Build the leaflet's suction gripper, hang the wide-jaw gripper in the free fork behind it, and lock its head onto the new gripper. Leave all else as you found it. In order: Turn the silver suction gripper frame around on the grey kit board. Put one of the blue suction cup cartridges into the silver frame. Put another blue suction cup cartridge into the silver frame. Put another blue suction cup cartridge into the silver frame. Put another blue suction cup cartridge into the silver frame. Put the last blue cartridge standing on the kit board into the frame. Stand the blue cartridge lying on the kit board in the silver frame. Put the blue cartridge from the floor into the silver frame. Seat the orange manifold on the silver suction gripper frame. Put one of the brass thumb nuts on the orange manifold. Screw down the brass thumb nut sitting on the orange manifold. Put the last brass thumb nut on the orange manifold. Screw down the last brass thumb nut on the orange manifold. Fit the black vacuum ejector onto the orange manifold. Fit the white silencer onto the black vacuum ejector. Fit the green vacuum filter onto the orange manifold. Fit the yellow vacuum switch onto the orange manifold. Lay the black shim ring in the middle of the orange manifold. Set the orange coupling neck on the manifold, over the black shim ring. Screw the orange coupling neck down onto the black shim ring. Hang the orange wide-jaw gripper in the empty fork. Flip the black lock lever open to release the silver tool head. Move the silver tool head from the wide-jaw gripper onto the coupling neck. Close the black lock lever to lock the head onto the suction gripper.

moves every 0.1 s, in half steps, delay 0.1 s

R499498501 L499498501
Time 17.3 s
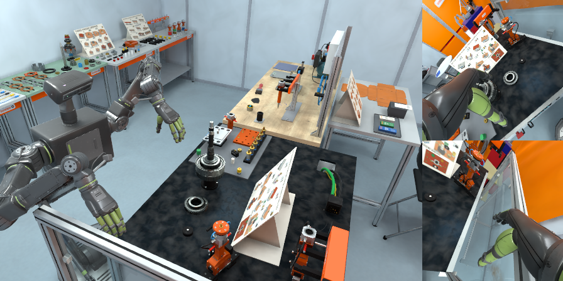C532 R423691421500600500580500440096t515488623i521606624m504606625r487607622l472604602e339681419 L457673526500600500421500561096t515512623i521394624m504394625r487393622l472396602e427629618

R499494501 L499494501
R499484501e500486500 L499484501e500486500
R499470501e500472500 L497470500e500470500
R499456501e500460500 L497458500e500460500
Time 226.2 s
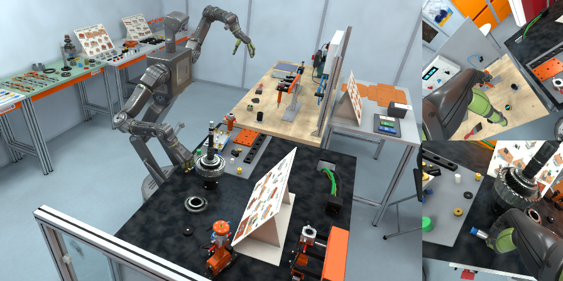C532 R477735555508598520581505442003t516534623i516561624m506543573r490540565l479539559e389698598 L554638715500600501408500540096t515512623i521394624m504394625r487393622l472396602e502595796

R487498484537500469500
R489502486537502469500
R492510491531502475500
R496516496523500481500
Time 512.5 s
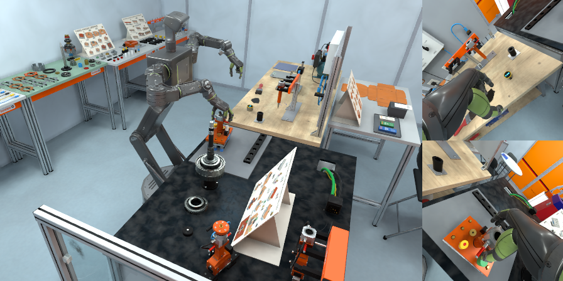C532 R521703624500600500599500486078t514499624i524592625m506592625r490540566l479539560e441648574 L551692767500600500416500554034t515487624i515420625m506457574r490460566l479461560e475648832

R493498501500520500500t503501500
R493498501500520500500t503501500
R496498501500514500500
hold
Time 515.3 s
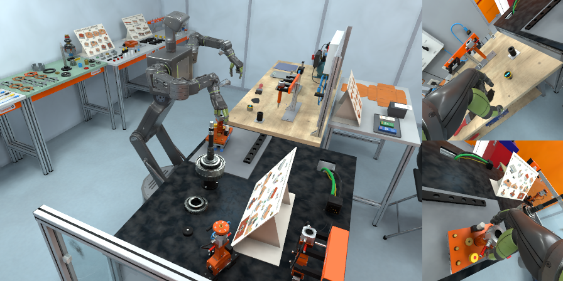C532 R521702624501600500548500412068t509507624i523589626m508591625r490542559l479541553e466644583 L551692767500600500416500554034t515487624i515420625m506457574r490460566l479461560e475647832

R499496499500470500500t505497500r500499502l501499502
R497490500500470500500t503496500r500500502l500500502
R497484500500476500500t502496500i500501500m500501500r500500502l500500502
R497480497501484499500r500500502
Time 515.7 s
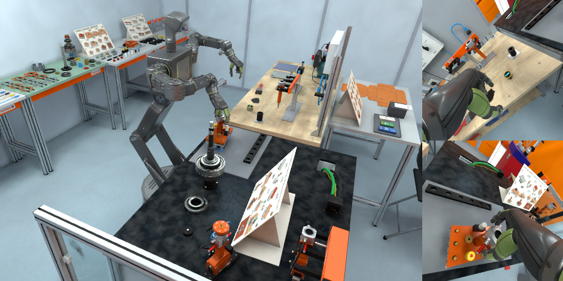C532 R521701624500600499566500425072t515504624i523591626m506591625r490541562l479540556e461644581 L551692767500600500416500554034t515487624i515420625m506457574r490460566l479461560e475647832

Rr500500502l500500502
Rr500500502
Rr500500502
R499492499500500500500
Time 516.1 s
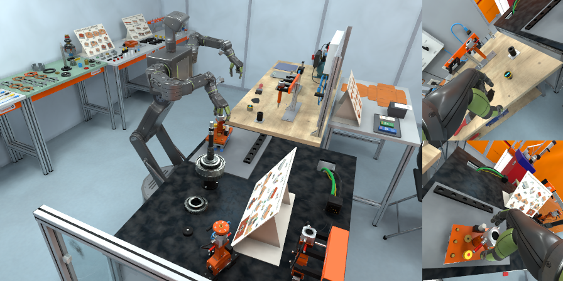C532 R521699624500600500571500430076t515501624i523592626m506592625r490541564l478540558e458643579 L551692767500600500416500554034t515487624i515420625m506457574r490460566l479461560e475647832

R499478499500498500500r500499501l501499501
R499464499r500499501
R496456499500498500500
R497454500
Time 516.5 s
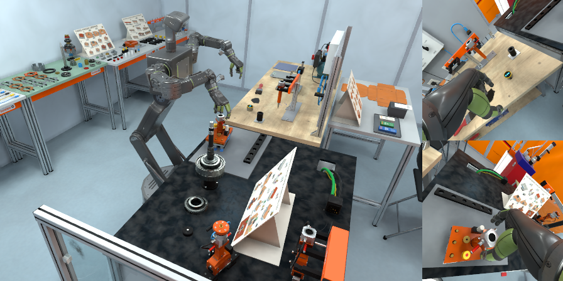C532 R521694624500600500572500431076t515501625i523592626m506592625r490540566l479539559e457641579 L551692767500600500416500554034t515487624i515420625m506457574r490460566l479461560e475647832

R499462499
R499474499
hold
hold
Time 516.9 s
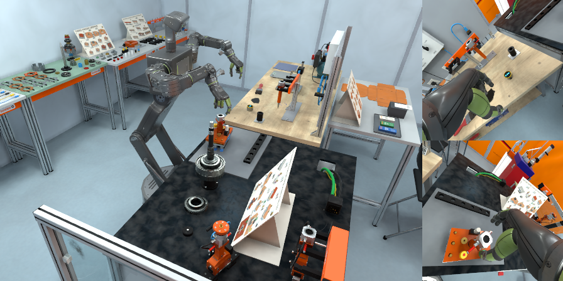C532 R521687624500600500572500431076t515501625i523592626m506592625r490540566l479539560e456638580 L551692767500600500416500554034t515487624i515420625m506457574r490460566l479461560e475647832

hold
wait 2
R496498499500482500500
R496498499501462501500
R494498497503444500500e438510477
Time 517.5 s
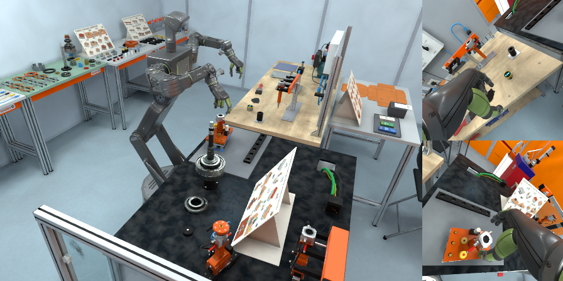C532 R521687624500600499576500435076t515501625i523592626m506592625r490540566l479539560e455638579 L551692767500600500416500554034t515487624i515420625m506457574r490460566l479461560e475647832

R493500496501430499500
R493500496501422499500
R493500496503420500500
R496500496503420500500
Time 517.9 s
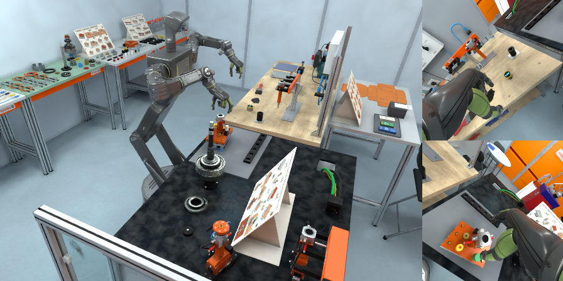C532 R520687624500600500597500478076t515501625i523592626m506592625r490540566l479539560e441642575 L551692767500600500416500554034t515487624i515420625m506457574r490460566l479461560e475648832

R497502497501420499500
R497502497501422499500
R496502496503422500500e497506500
R496502499503420500500
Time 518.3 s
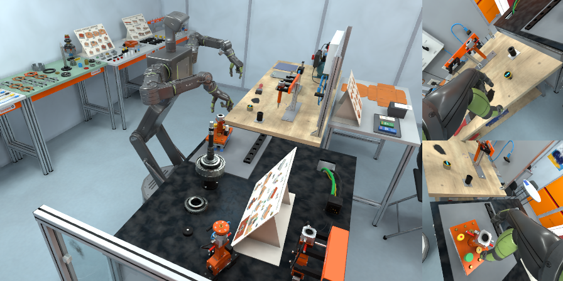C532 R519688623500600500593501535076t515501625i523592626m506592625r490540566l479539560e433646573 L551692767500600500416500554034t515487624i515420625m506457574r490460566l479461560e475648832

R497502497501420499500
R496504499501420499500
R496502499501420499500
R496502499500420500500
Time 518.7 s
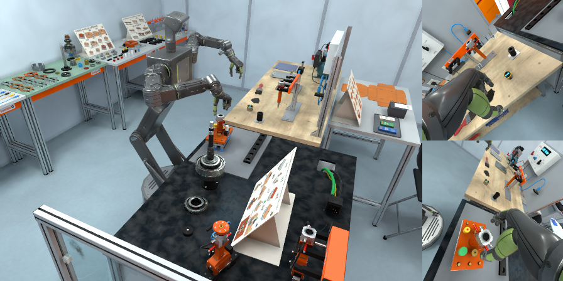C532 R519689623500600500558500581076t515501625i523592626m506592625r490540566l479539560e438648573 L551692767500600500416500554034t515487624i515420625m506457574r490460566l479461560e475648832

R497502497500420500500e566504516
R497502497500420500500
R497502500500420500500
R497502500500420500500e569502528
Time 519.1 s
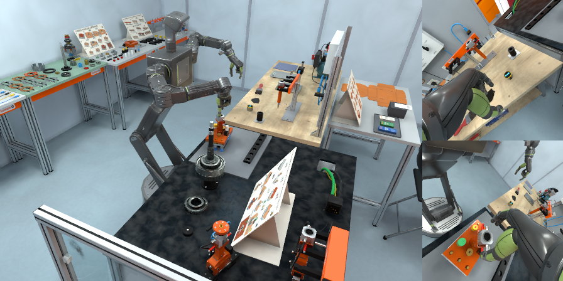C532 R519689622500600500502500600076t515501625i523592626m506592625r490540566l479539560e451650576 L551692767500600500416500554034t515487624i515420625m506457574r490460566l479461560e475648832

R497502500500422500500
R496502499500422500500
R496506499500428500500e552494530
R499512499500448500500
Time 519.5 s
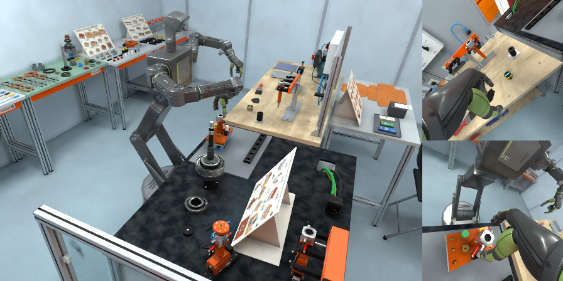C532 R519690622500600500446499584076t515501625i523592626m506592625r490540566l479539560e465651582 L551692767500600500416500554034t515487624i515420625m506457574r490460566l479461560e475647832

R497520500500470500500e521500513
R496532499500486500500e508496506
R497542497
R497542497
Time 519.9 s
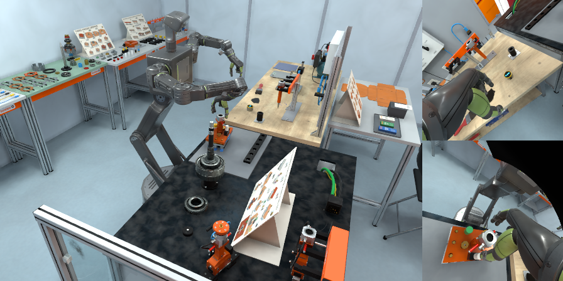C532 R519694623499600501426499567076t515501625i523592626m506592625r490540566l479539560e470650585 L551692767500600500416500554034t515487624i515420625m506457574r490460566l479461560e475647832

R497534500
R497522500
hold
hold
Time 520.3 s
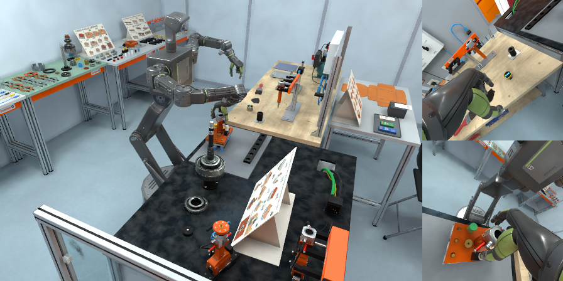C532 R519703622499600500425499567076t515501625i523592626m506592625r490540566l479539560e470653585 L551692767500600500416500554034t515487624i515420625m506457574r490460566l479461560e475648832

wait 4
R496500499
hold
R497498497
hold
hold
R497498500499510499500
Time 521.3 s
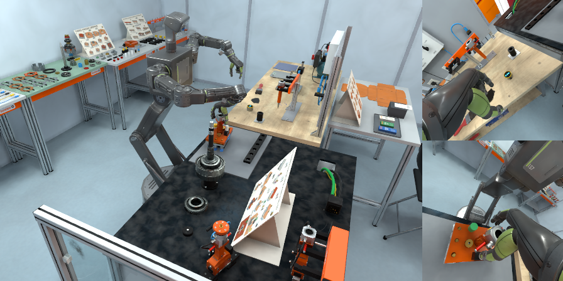C532 R519703622499600500426499567076t515501625i523592626m506592625r490540566l479539560e470653585 L551692767500600500416500554034t515487624i515420625m506457574r490460566l479461560e475648832

R496498501499522499500
R494500500500526500500
R496500499500526500500
R497498500501526499500e480496488
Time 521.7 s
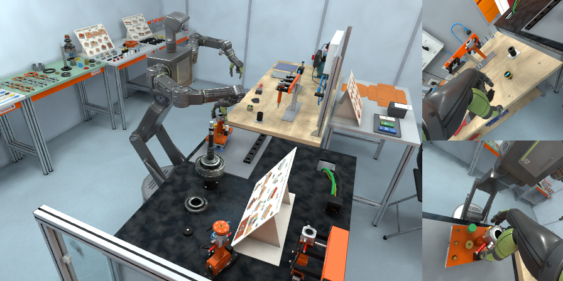C532 R518703622500600500435500576076t515501625i523592626m506592625r490540566l479539560e467653584 L551692767500600500416500554034t515487624i515420625m506457574r490460566l479461560e475648832

R497498500501526499500
R496498499500528500500
R496500499500528500500t503501500
R497498500500528500500t506502501
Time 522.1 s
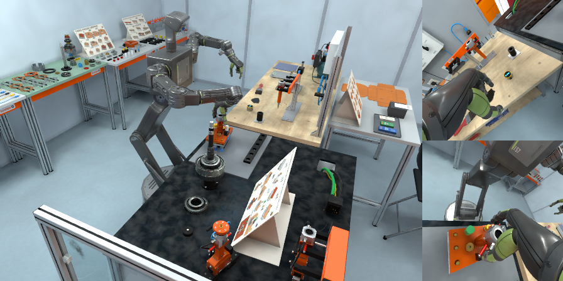C532 R518703623500600500450500587077t510500624i523592626m508593625r490540566l479539560e463653581 L551692767500600500416500554034t515487624i515420625m506457574r490460566l479461560e475647832

R497500500500526500500t509502501
R497500500500522500500t512503501m497499501
R499498499500500500500t514503501
Rt516503501m494499501
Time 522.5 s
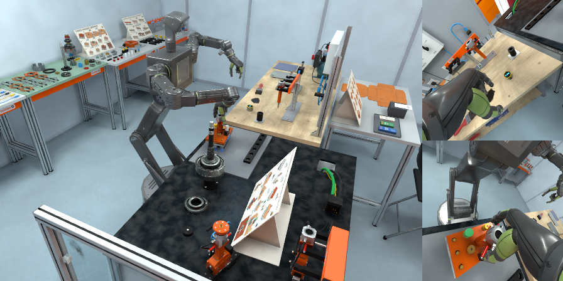C532 R518702623500600500464500593078t506500623i523592626m510593625r490540566l479539560e460654580 L551692767500600500416500554034t515487624i515420625m506457574r490460566l479461560e475647832

R497500500t516503501m495499500
Rt515504501
Rt516504501m495498500
Rt517505501m494499500
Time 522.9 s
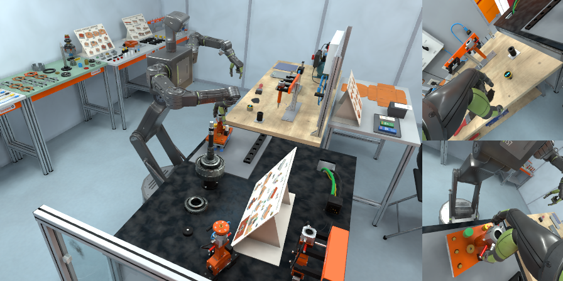C532 R518702623500600500460500592077t510500624i523592626m508593625r490540566l479539560e461654580 L551692767500600500416500554034t515487624i515420625m506457574r490460566l479461560e475647832

R497500500500496500500t518505501
R497500500500484500500t518505501m495498500
R496500499500478500500t518506500
R496500499500478500500
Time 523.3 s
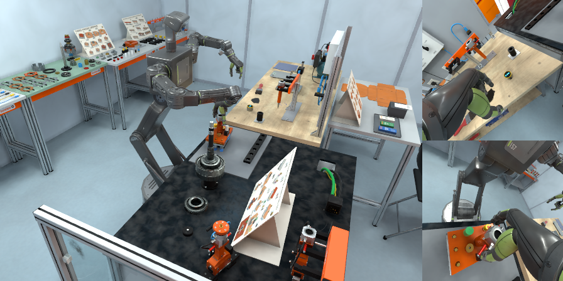C532 R518702623500600500451500587077t516500624i523592626m505592625r490540566l479539560e463654581 L551692767500600500416500554034t515487624i515420625m506457574r490460566l479461560e475647832

R494498497500482500500
R494494497500484500500t509505500m498500500
R493488498500486500500t507505501
R493482498500488500500m503501500
